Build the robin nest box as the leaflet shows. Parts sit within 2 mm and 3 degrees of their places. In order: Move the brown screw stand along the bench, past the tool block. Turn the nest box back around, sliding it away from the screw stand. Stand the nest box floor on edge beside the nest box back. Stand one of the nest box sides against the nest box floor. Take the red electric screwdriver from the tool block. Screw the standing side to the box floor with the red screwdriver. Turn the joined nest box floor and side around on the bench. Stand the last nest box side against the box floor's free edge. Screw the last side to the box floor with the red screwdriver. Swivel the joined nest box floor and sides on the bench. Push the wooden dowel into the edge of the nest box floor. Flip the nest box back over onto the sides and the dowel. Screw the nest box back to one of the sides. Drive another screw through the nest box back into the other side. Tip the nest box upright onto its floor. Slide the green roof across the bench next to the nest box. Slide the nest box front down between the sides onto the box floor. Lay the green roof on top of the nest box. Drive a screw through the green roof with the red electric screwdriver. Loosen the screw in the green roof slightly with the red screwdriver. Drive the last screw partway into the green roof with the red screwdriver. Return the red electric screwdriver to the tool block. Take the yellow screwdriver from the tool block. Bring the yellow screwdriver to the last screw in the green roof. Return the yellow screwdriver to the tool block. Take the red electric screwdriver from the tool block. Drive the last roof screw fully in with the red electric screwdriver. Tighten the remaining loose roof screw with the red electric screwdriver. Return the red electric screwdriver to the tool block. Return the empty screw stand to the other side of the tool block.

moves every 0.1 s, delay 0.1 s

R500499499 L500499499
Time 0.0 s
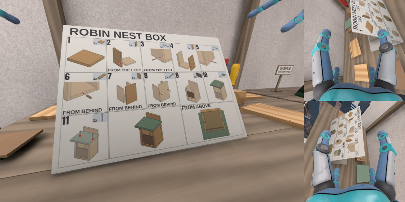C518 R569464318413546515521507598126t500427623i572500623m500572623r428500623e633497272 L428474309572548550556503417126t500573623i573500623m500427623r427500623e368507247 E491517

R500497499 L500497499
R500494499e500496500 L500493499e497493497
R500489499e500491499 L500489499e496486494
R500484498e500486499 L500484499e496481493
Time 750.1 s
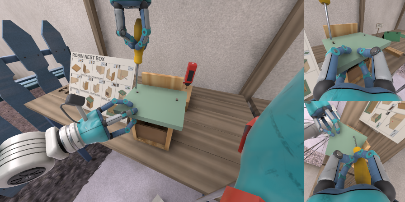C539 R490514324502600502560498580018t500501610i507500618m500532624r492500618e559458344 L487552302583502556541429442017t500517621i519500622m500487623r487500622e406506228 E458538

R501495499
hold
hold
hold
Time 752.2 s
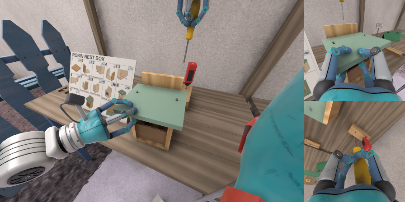C539 R537506356516598512555481582018t500501610i507500618m500532624r492500618e600450330 L487552302583502556541429442017t500517621i519500622m500487623r487500622e406506228 E458538

R522528514m500440441r536500455
R513531508
R506533504
R502534501
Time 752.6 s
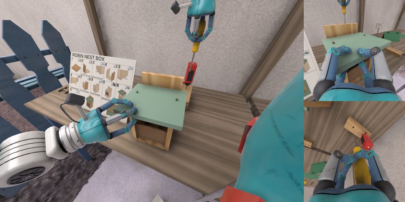C539 R545520362516598512555481582018t500501610i507500618m500532624r492500618e603453329 L487552302583502556541429442017t500517621i519500622m500487623r487500622e406506228 E458538

R500534499
R500534499
R500533499
R501530499e493508506
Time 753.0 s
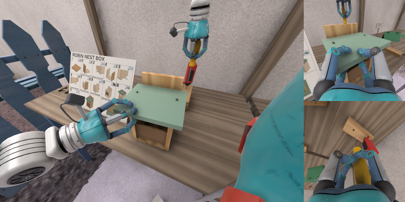C539 R546535362516598512555481582018t500501610i507500618m500532624r492500618e601458331 L487552302583502556541429442017t500517621i519500622m500487623r487500622e406506228 E458538

R500525499e495508505
R500517500e498507503
R500511499e499506502
Re499502501
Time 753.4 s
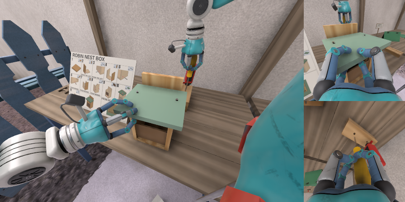C539 R546546362516598512555481582018t500501610i507500618m500532624r492500618e599461333 L487552302583502556541429442017t500517621i519500622m500487623r487500622e406506228 E458538

R500500499
hold
hold
R501501499t500516486
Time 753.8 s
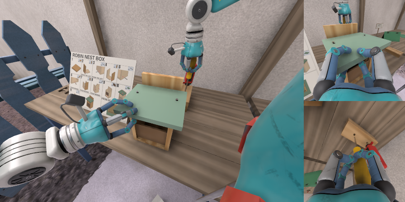C539 R545547362516598512555481582018t500501610i507500618m500532624r492500618e598462333 L487552302583502556541429442017t500517621i519500622m500487623r487500622e406506228 E458538

R501505500
R500508500
R501509500500500501500
R501508500
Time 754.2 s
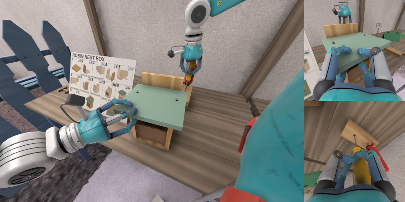C539 R545550362516598512555482582018t500501610i507500618m500532624r492500618e598463334 L487552302583502556541429442017t500517621i519500622m500487623r487500622e406506228 E458538

R501507500
R501507499
R501508499
R500510499
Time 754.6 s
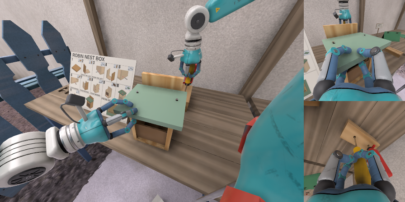C539 R546553362515598512555482582018t500501610i507500618m500532624r492500618e597465334 L487552302583502556541429442017t500517621i519500622m500487623r487500622e406506228 E458538

R500512499
R501513499
R501513500
R500513500
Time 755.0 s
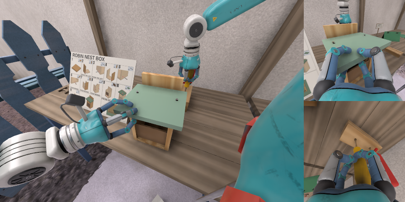C539 R546560362515598512555482582018t500501610i507500618m500532624r492500618e596468335 L487552302583502556541429442017t500517621i519500622m500487623r487500622e406506228 E458538

R500513499
R501510499
R501506499
R501503499
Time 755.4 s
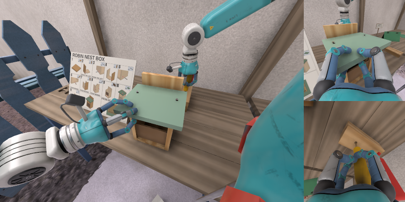C539 R546565362515598512555482582018t500501610i507500618m500532624r492500618e595471336 L487552302583502556541429442017t500517621i519500622m500487623r487500622e406506228 E458538

hold
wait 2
R501499500
R501501500
R501503499
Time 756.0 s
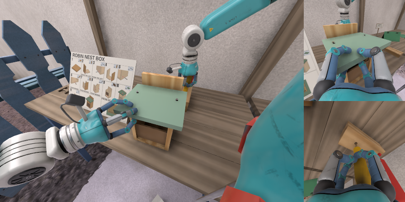C539 R546566362515598512555482582018t500501610i507500618m500532624r492500618e594472336 L487552302583502556541429442017t500517621i519500622m500487623r487500622e406506228 E458538

R501504499
R501503500
R501503500
R501503499
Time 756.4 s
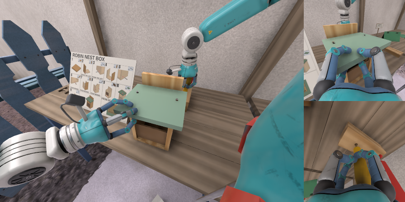C539 R546568362515598512555482582018t500501610i507500618m500532624r492500618e594473336 L487552302583502556541429442017t500517621i519500622m500487623r487500622e406506228 E458538

R501498499
hold
hold
hold
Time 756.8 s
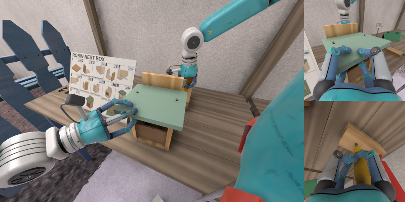C539 R546567362515598512555482582018t500501610i507500618m500532624r492500618e594473336 L487552302583502556541429442017t500517621i519500622m500487623r487500622e406506228 E458538

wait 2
R500499500t500513489i470500470m501445460r531500467
Rt500505497i487500492m500471490r513500491
Rt500499500i501500500m500501500r499500500
Rt500498500i502500500m500502499r498500500
Rt500497501i502500500m500502500r498500500
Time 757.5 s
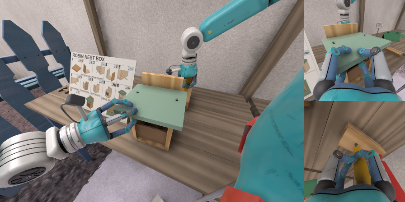C539 R545567362515598512555482582022t500499611i509500618m500535625r490500619e594473336 L487552302583502556541429442017t500517621i519500622m500487623r487500622e406506228 E458538

Rt500496501i503500500m500502499r497500500
Rt500477509i520500503m500509499r480500503
Rt500458511i535500504m500518498r471500504
Rt500462509i541500502m500524497r470500503
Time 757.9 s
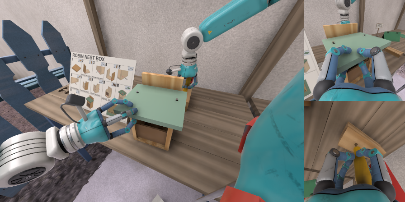C539 R546568362515598512555482582051t500478619i525500621m500543624r475500622e594473336 L487552302583502556541429442017t500517621i519500622m500487623r487500622e406506228 E458538

Rt500477504i523500502m500512499
Ri508500500m500501500r489500500
Rm500493501
Rt500499500i498500500m500491500
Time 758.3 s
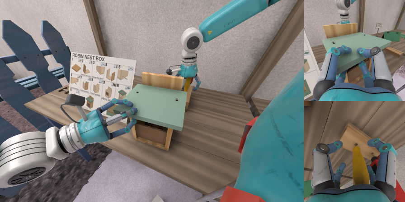C539 R546568362515598512555482582084t500455623i547500623m500553623r456500623e594473336 L487552302583502556541429442017t500517621i519500622m500487623r487500622e406506228 E458538

Rt500499500m500493500
hold
hold
R501494499
R501489499
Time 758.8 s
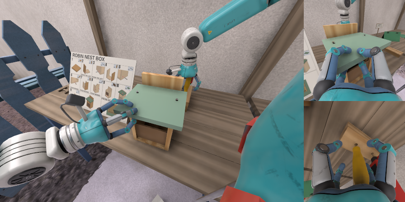C539 R546567362515598512555482582078t500455623i546500623m500546623r455500623e594472336 L487552302583502556541429442017t500517621i519500622m500487623r487500622e406506228 E458538

R500482499
R500476499
R501469499
R501465498
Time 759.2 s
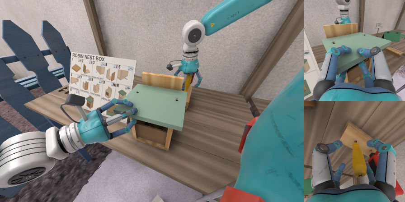C539 R546561362515598512555482582078t500455623i546500623m500546623r455500623e596469335 L487552302583502556541429442017t500517621i519500622m500487623r487500622e406506228 E458538

R505466496
R510468494
R515475491500501502500
R518482489501502505500
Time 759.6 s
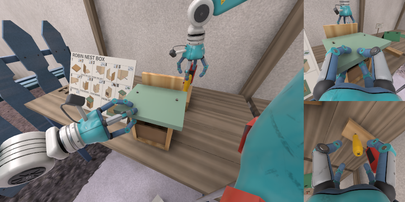C539 R548547361515598512555482582078t500455623i546500623m500546623r455500623e601461332 L487552302583502556541429442017t500517621i519500622m500487623r487500622e406506228 E458538

R519491489502504509500
R519497490502506512500
R516502492502507515500
R513506494502508517500
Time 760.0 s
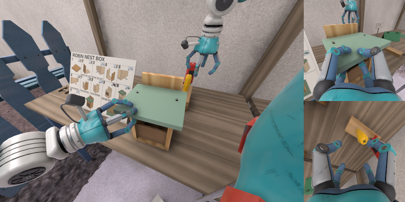C539 R556543356501599514562488577078t500455623i546500623m500546623r455500623e612451320 L487552302583502556541429442017t500517621i519500622m500487623r487500622e406506228 E458538

R511509495502509517500
R510510496502509517500
R509512496502509517500
R509513497501508517500
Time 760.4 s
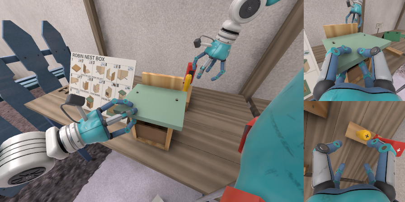C539 R559547354479596519573503568078t500455623i546500623m500546623r455500623e616447314 L487552302583502556541429442017t500517621i519500622m500487623r487500622e406506228 E458538

R508512498501508517500
R506512499502508517500
R504511499502508518500
R504510500502507518500
